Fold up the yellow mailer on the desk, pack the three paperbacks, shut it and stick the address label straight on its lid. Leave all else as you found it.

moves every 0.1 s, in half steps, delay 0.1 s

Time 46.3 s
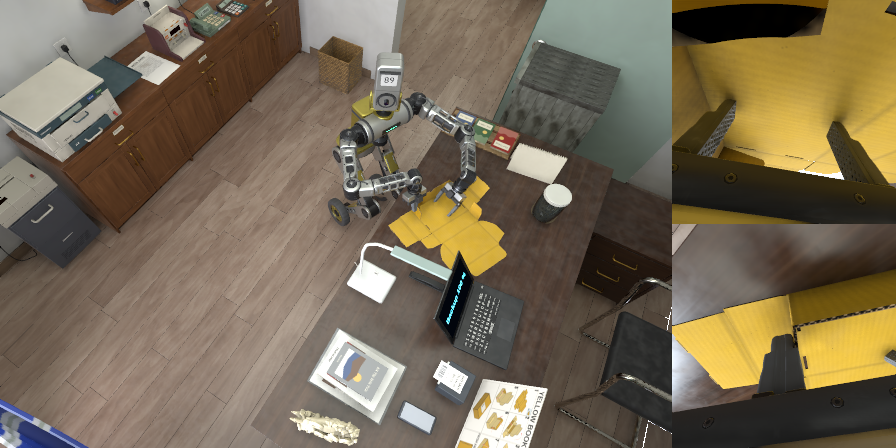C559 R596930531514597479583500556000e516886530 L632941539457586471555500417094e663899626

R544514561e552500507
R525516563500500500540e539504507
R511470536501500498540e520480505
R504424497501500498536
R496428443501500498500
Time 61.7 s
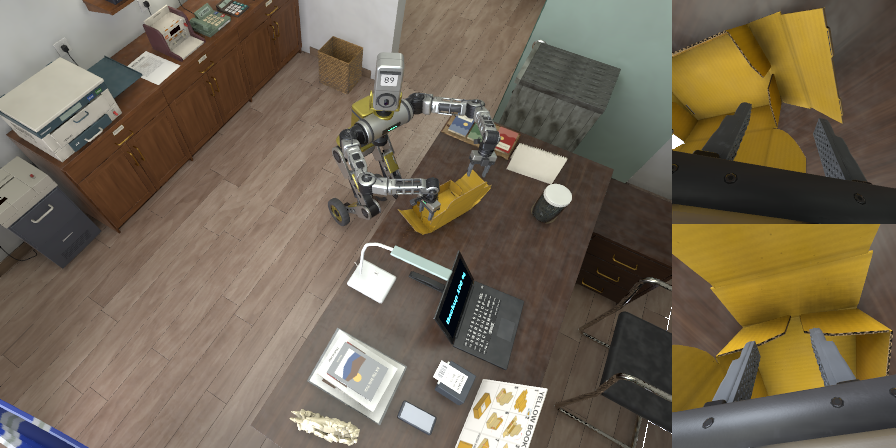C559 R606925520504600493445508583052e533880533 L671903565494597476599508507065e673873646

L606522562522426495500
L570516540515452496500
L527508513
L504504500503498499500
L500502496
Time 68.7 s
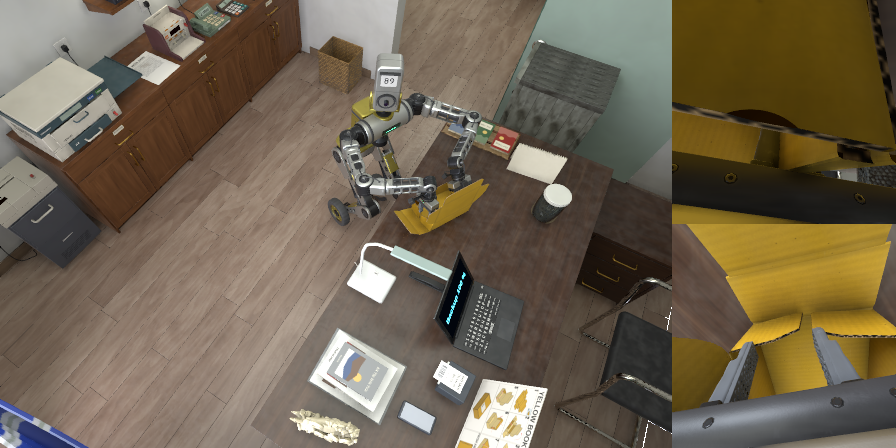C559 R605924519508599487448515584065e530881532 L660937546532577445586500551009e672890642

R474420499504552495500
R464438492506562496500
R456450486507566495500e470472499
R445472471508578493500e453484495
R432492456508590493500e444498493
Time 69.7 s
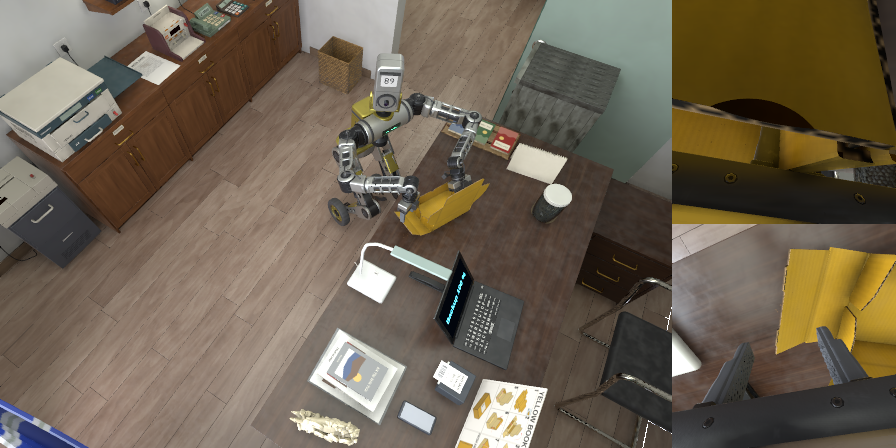C559 R577906504506599491568503573065e509874531 L661937547534577446584500554009e672890641

R483506485503522499500
hold
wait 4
R503500499
hold
R500500500
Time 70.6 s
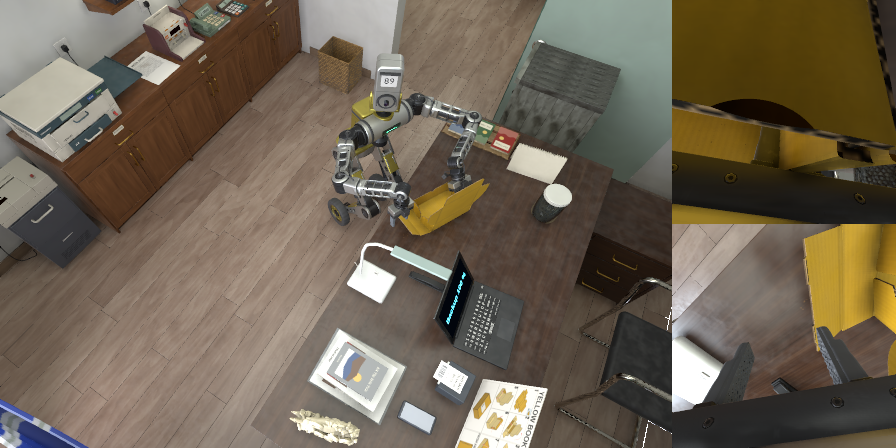C559 R570907500506600492584500554065e505875531 L661937547534577446584500554009e672890641

hold
hold
R501542479471502482500
R504582460441502465500
R503594457432502456500
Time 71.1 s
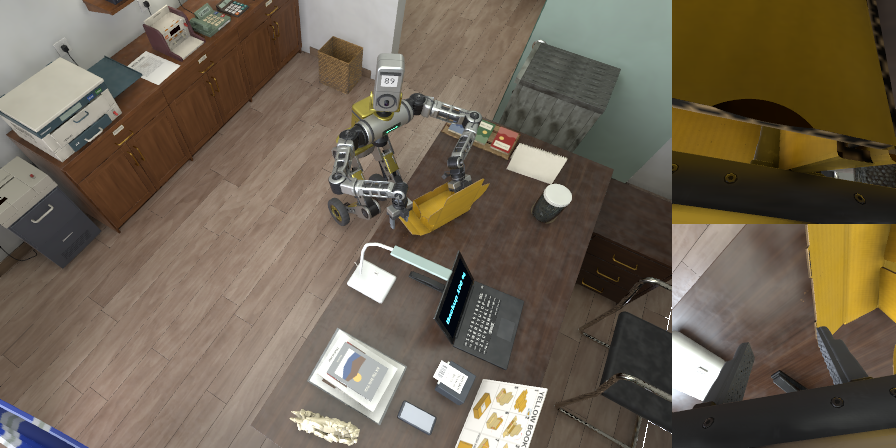C559 R570913497513597478585500553065e501877532 L661937547534577446584500554009e672890641

R516574472438500459500
R545528508461500475500
R578480542485498489500e544492486
R598448558
R599442561
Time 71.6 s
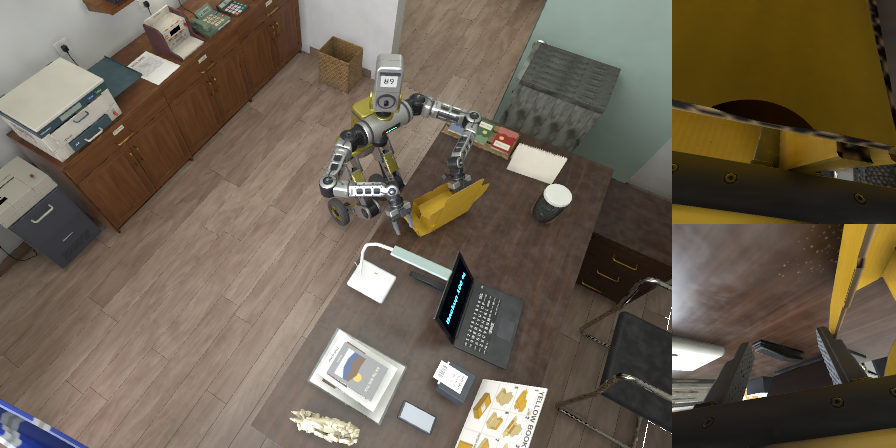C559 R581920497534577445585500553065e489886534 L661937547534577447584500554009e672890641

R603458563
R606484566
R592512557e598490498
R571532545
R550548530
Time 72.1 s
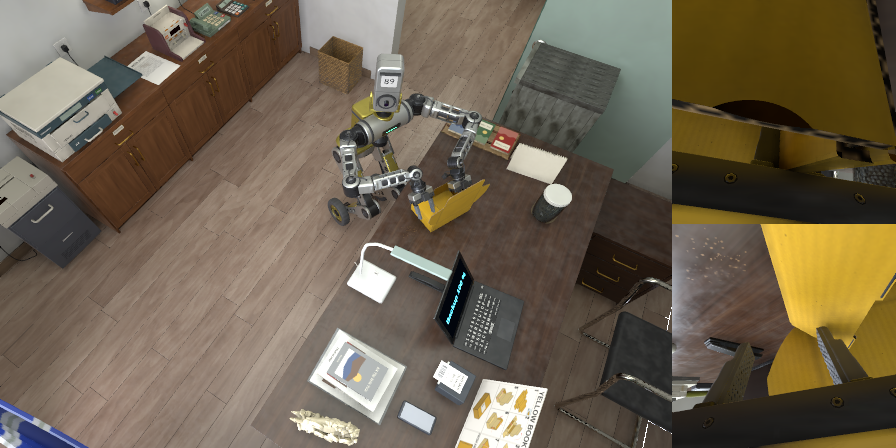C559 R607914513534576445585500553065e515881530 L661937547534577447584500554009e672890641

R534556521
R523556513
R512560508
R504562502
R500558500499500502487
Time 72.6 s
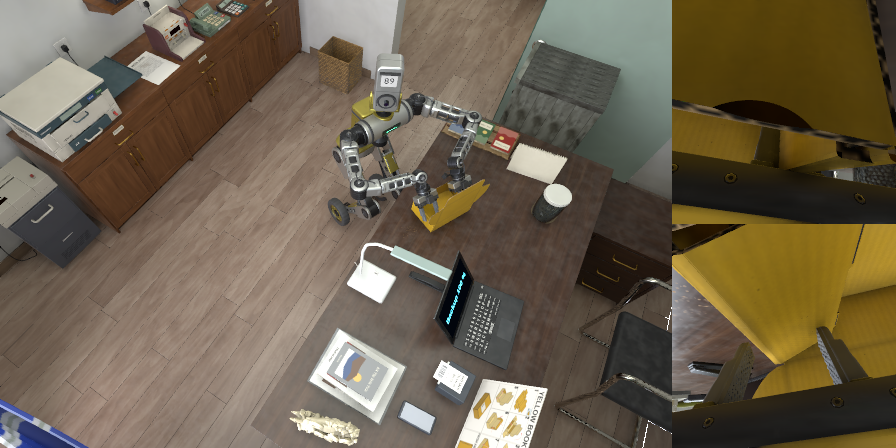C559 R613928517534577446585500553065e524887531 L661937547534577447584500554009e672890641

R497546496e500512500
R495530493500500500483e494504499
R489514490e487502498
R485508490502500501490e487502498
R485502489501500503479e487500498
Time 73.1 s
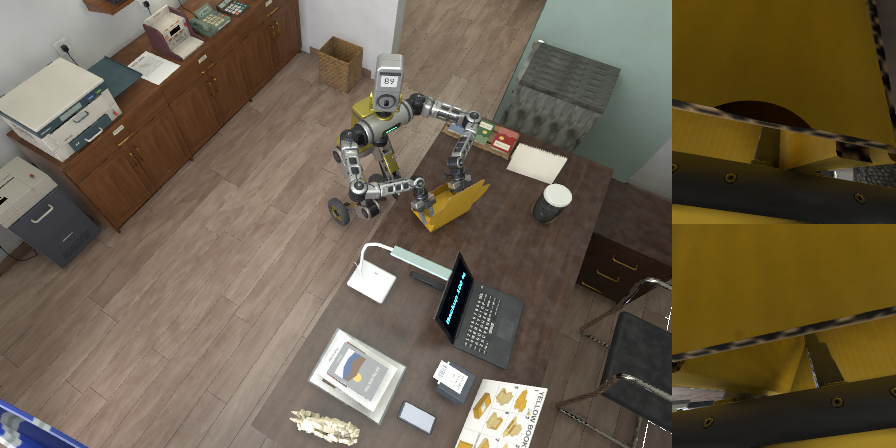C559 R612936516534577446585500553031e523890531 L661937547534577447584500554009e672890641

R489496490500500500469
R489496490 L503512499
R495498497 L503512499499500497500
hold
hold
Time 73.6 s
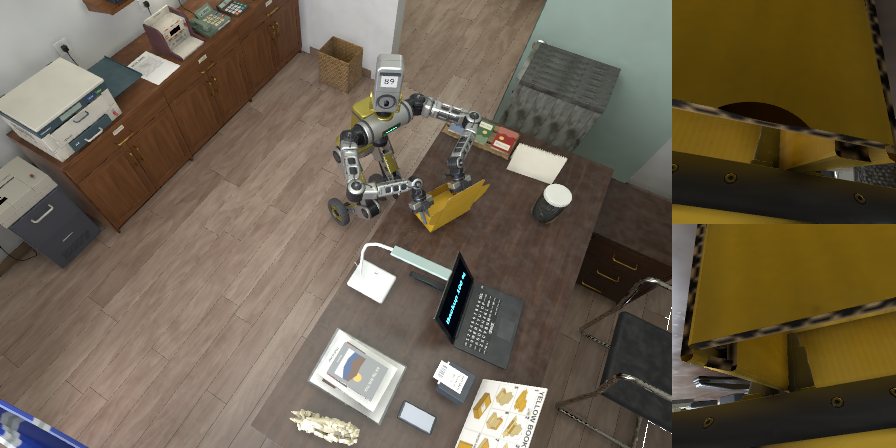C559 R609935515534577445585500553009e520890530 L660937546534577446584500554009e672890641

hold
R499504497500500500508
R497510496
R497516496
R496520498
R498528499502500501500
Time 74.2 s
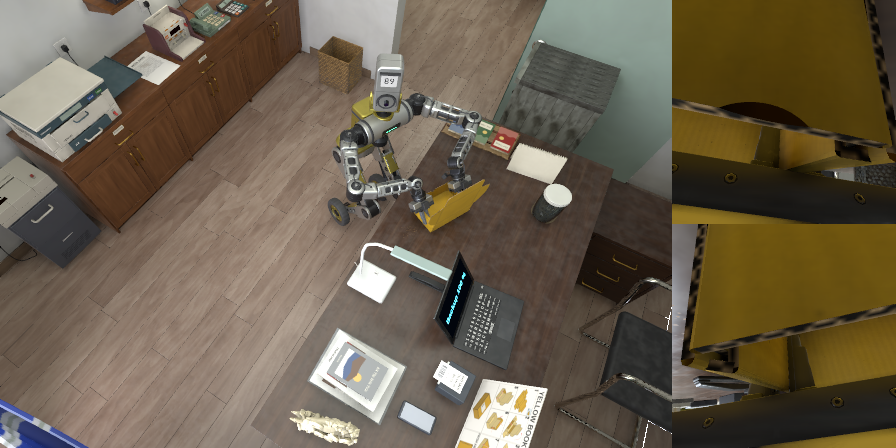C559 R609935515534576445585500553009e520891530 L661937546533577446584501554009e672890641

R498534499
R497536496501500503508
R497540496
R497538496
hold
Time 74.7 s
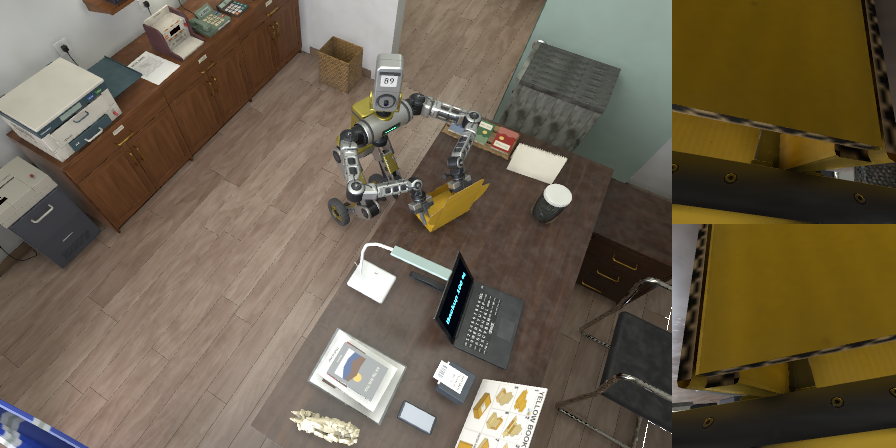C559 R609937515534577446585500553010e520891530 L661937546533577446584501554009e672890641

hold
hold
hold
R501520498496500498530 L501508498499498497531
R503504499 L499502497
R504490500 L499492497
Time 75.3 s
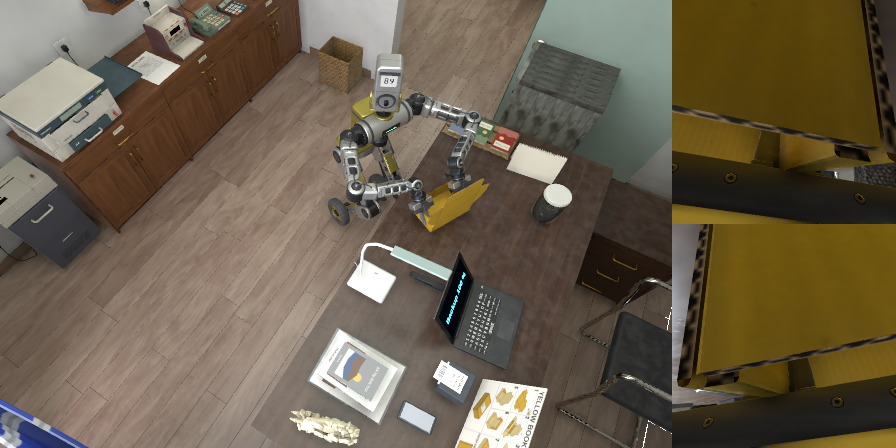C559 R609937515533578447585500553010e520891530 L660937546534577447584500554009e672890641

R503482499 L499484497
R503484499 L498484499
R501492498
hold
hold
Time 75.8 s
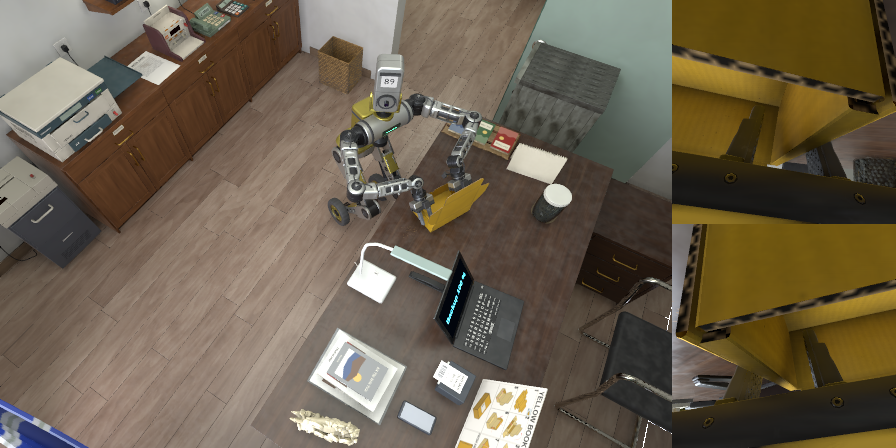C559 R610934515534577446585500553040e520891530 L660934546535577446584500554040e672889641

hold
hold
hold
R497502501 L501502503
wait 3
R500498500e502492501 L500498500e502490501
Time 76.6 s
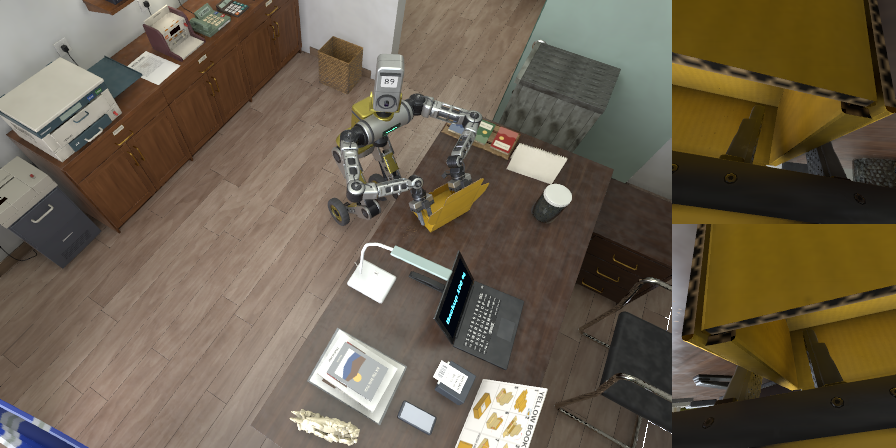C559 R609934515534577446585500553040e520891530 L660934546535577446584500554040e672889641

R500490500e502484501 L500490500e503482499
R500478500e502476501 L500478500e502476501
R500468500e502468501 L498468499e500468500
R500456500e502456501 L498456499e500456500
R500448500e500450500 L500448500e500450500
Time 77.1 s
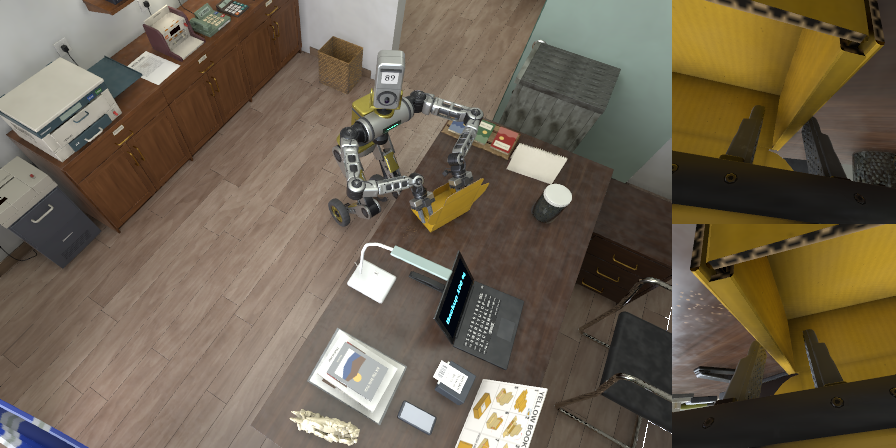C559 R609929515534577446585500553040e520885530 L660928546535577446584500554040e672884641

R500442500e500446500 L500442500e502446501
R500444500e500448500 L500444500e500448500
R500448500e502452501 L500448500e500452500
R500454500e502454501 L500454500e500454500
R500456500e502454501 L500456500e500454500
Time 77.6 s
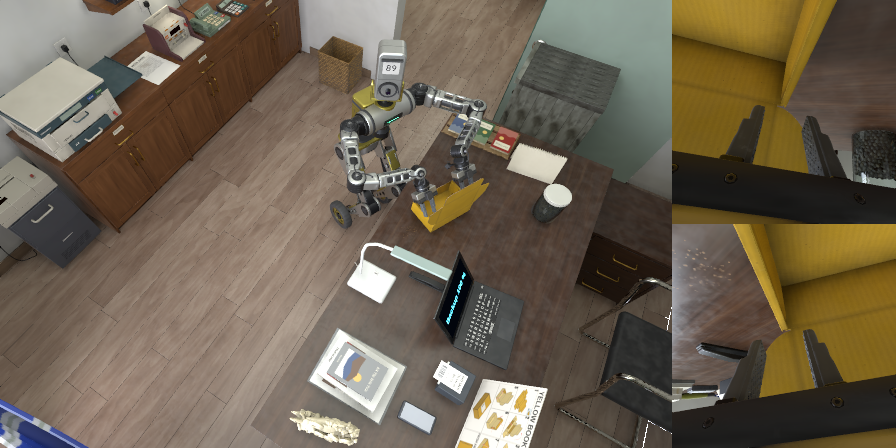C559 R609914515534577446585500553040e520872530 L660914546535577446584500554040e672870641

R500454500e500454500 L500454500e500454500
R500454500e500454500 L500454500e500454500
R500456500e500456500 L500456500e500456500
R500460500e500458500 L500460500e500458500
R500460500e500458500 L500462500e500460500
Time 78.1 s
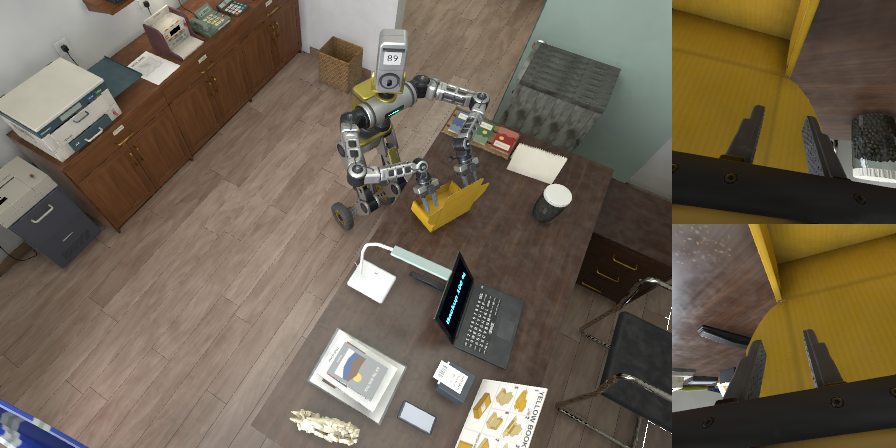C559 R609902515534577446585500553040e520860530 L660902546535577446584500554040e672858641

R500458500e500458500 L500460500e500458500
R500460500e500458500 L500460500e500458500
R500458500e500458500 L500456500e500458500
R500458500e500460500 L500458500e500460500
R500462500e502462501 L500464500e500462500
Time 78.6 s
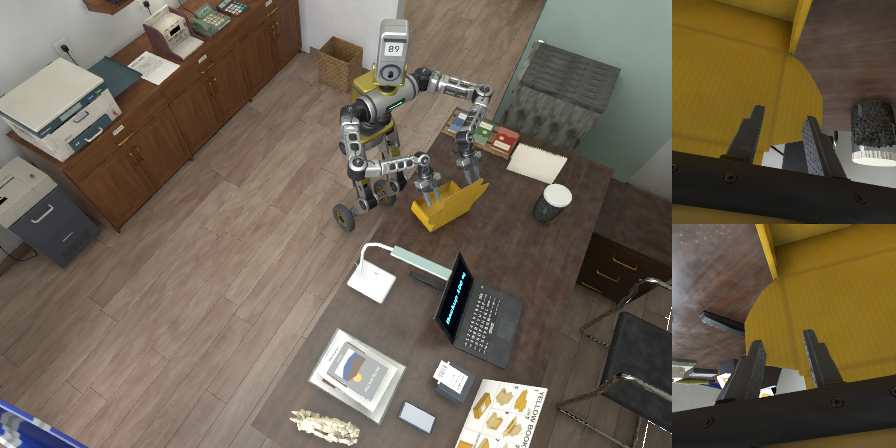C559 R609891515534577446585500553040e520848530 L660891546535577446584500554040e672847641

R500474500e502466501 L500474500e500466500
R500488500e502480501 L500486500e502480501
R500498500 Le500492500
hold
L501496498
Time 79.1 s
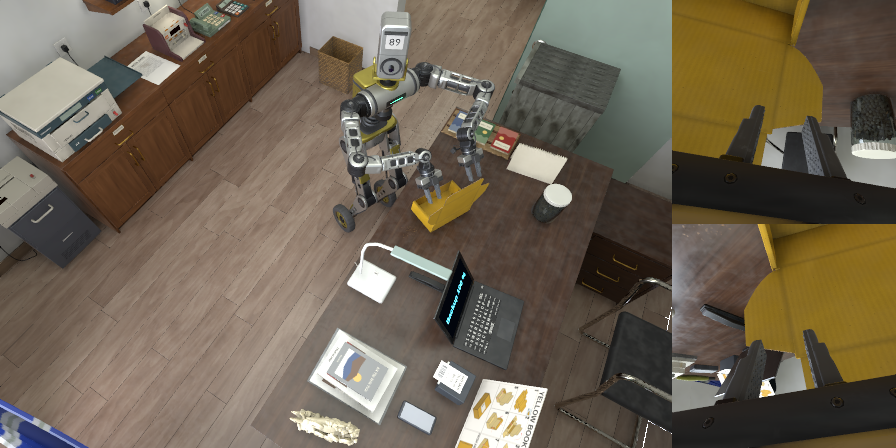C559 R609887515534577446585500553040e520842530 L660886546535577446584500554040e672840641

hold
hold
R470510508508480511520 L506512552506512501520
R437520516516462523500 L514522604515524501500
R421522522520454527500 L519528631520530501500
R423522523522452528500 L518528629521530501500
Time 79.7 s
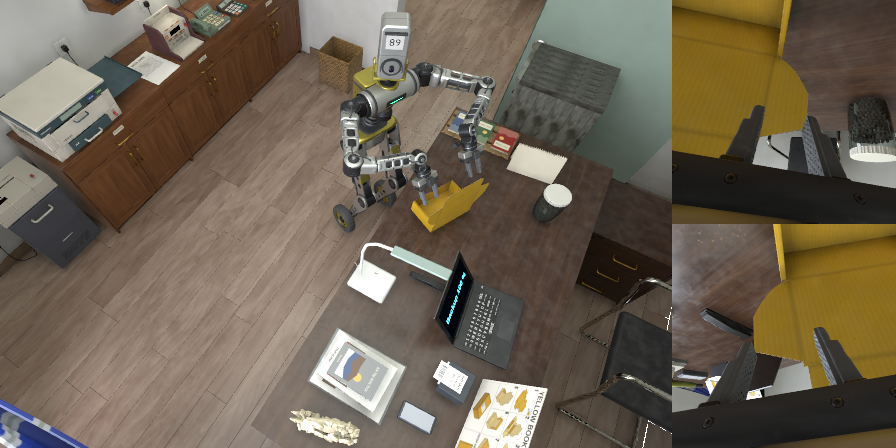C559 R603889516534582455577503564060e513841530 L662888557530580448588497547040e675841651

R422524520523452526500 L516530628521528501500
R420524519521452526500 L517530630521528501500
R417524520520454527500 L517530630521530501500
R424522519518456527500 L517530630522530500500
R452514512512472517500 L517530630521530499500
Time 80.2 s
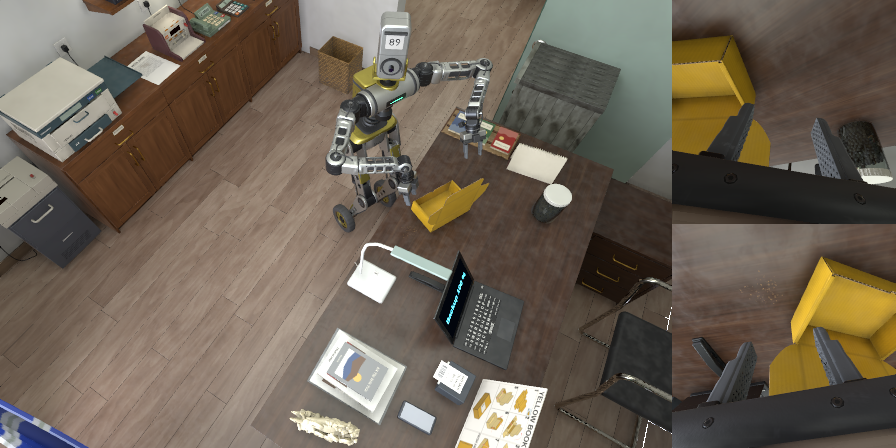C559 R582895522526596485542503591060e496841532 L667896590517588457597492521060e676841683

R482506505505490507500 L519530631520530501500
L519528631521528501500
L519528631521528501500
R501500498500500500500 L517528630521528501500e436498587
Re501492498 L517528630521530501500e436500578
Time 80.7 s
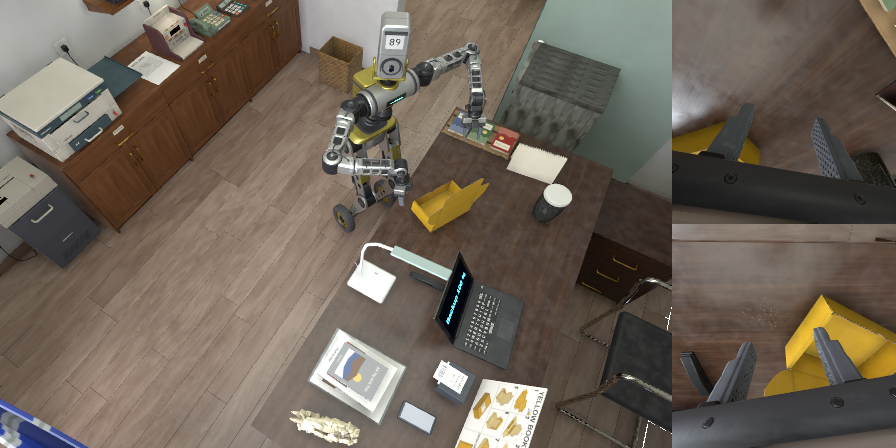C559 R576896524520598494530500595060e493841533 L672903624507595470599490493060e664840712

R500498500 L520528629521530501500e437498567
L520526629520528501500e437494558
L520526629521528499500e436492551
L520526629521530499500e444490538
L520526629521530501500e450486531
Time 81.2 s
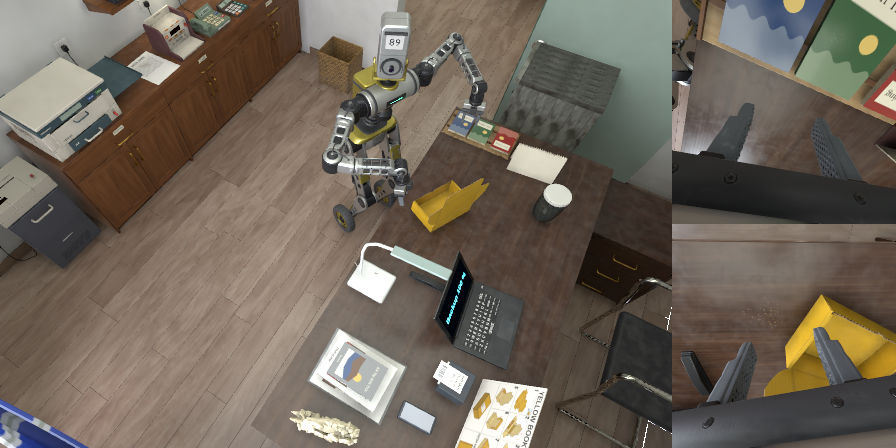C559 R576896524520598494530500595060e493840533 L677910659501599486594494466060e646839730

L520524620520528501500e457484524
L512514577513518500500e473490516
L505504527
L502500501
hold
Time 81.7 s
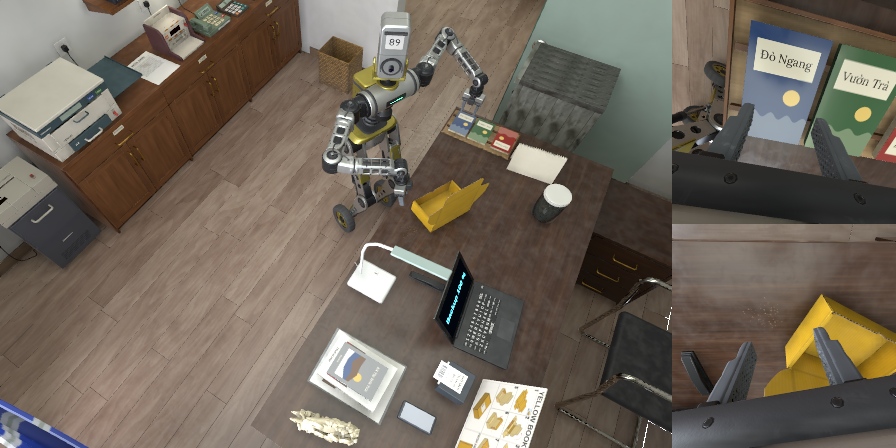C559 R576896524520598494530500595060e493840533 L680915683499600500586500448060e637836735

hold
hold
hold
L501498498
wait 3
L491550500
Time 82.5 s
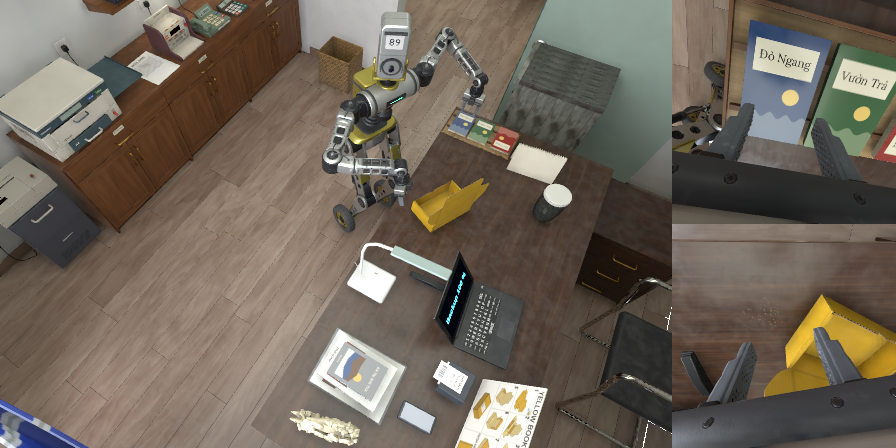C559 R576896524520598494530500595060e493840533 L681915682499600500586500449060e638836735

L485596499
L487600500e533512482
L495576502
L499542502
L499516502
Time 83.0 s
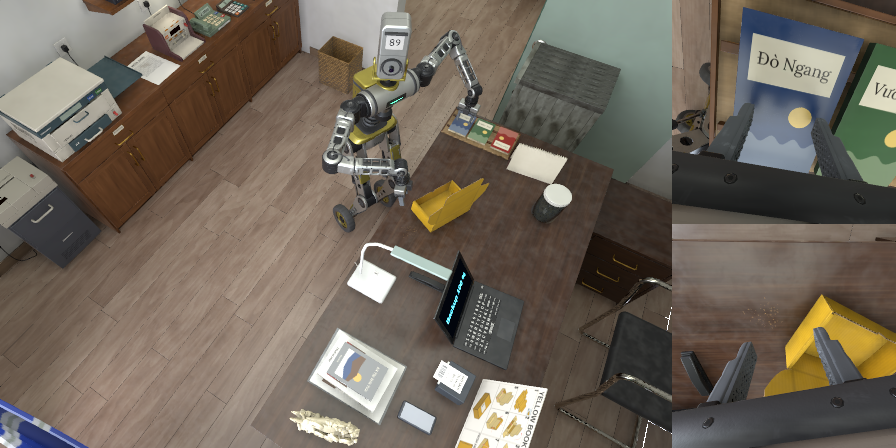C559 R576896524520598494530500595060e493840533 L678933682499600500586500449060e644838731

L495504502
L488502506
L482502509
L484500510
L489486508
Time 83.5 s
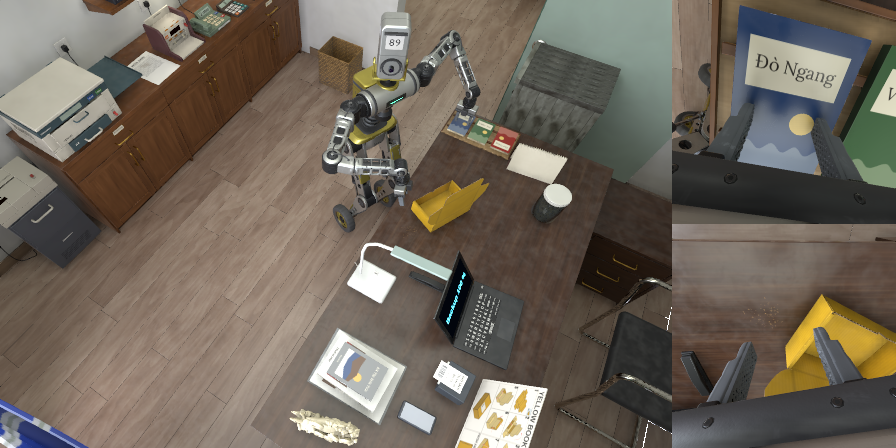C559 R576896524520598494530500595060e493840533 L677935683500600500586500448060e644838732

L495468502500500500540
L501464498500500500540
L504472497500500500535
L505486498
hold
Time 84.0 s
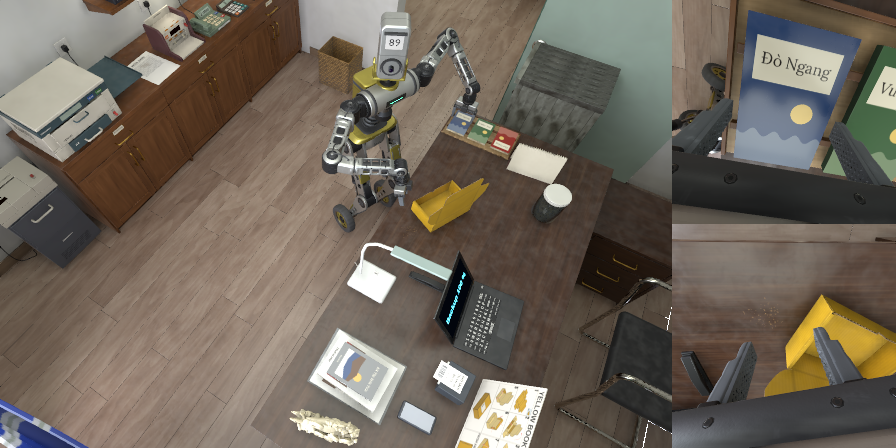C559 R576896524520598494530500595060e493840533 L676929684500600500586500449105e640836734

hold
hold
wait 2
L500518500
L498536499e519510489
L500544500e521512488
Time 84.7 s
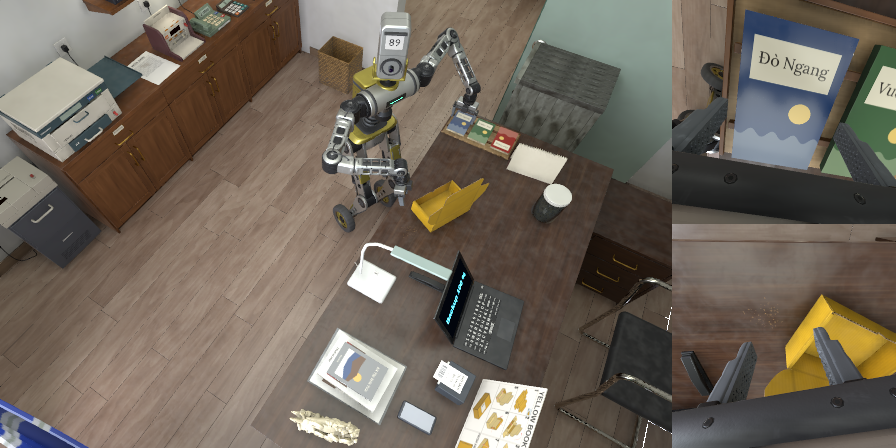C559 R576896524520598494530500595060e493840533 L676931684500600500586500449110e641836734

L501540498500498500500e521508488
L500526500e516504490
L500512500e506504496
hold
hold
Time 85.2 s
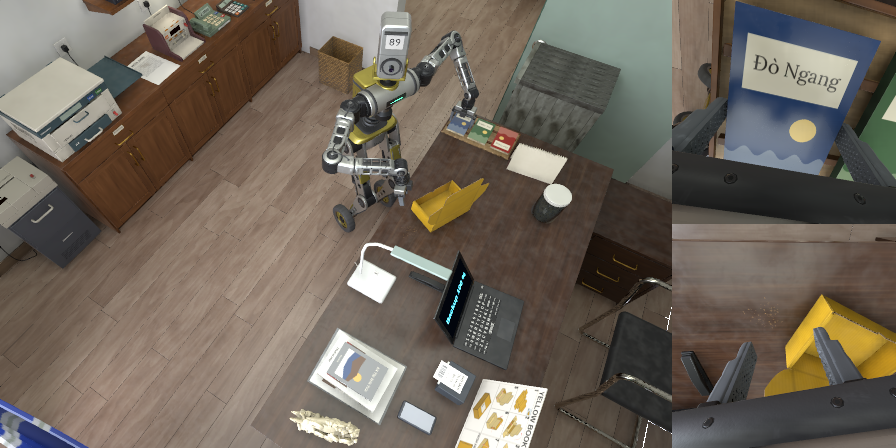C559 R576896524520598494530500595060e493839533 L676938684500600500586500449110e645838731

hold
L498498499500500500470
hold
L500500500
hold
L500482500
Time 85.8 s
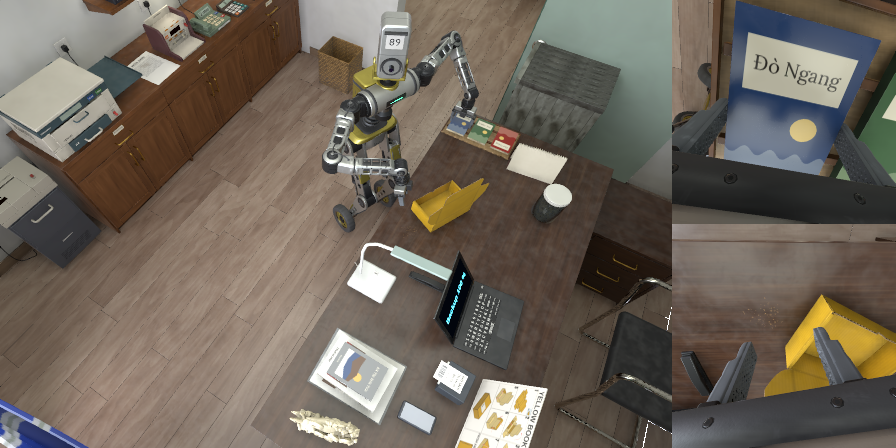C559 R576896524520598494530500595060e493839533 L676938683500600500586500449104e645838731

L500452500
L499446502
L499468502
hold
hold
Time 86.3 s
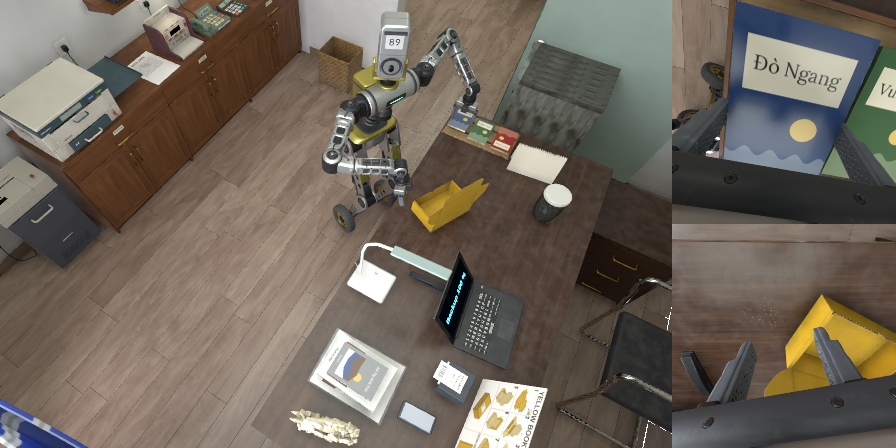C559 R576896524520598494530500595060e493839533 L676929684500600500586500449104e640836734

hold
L544502472
L588506447500502500500e577526450
L609508435
L602508440
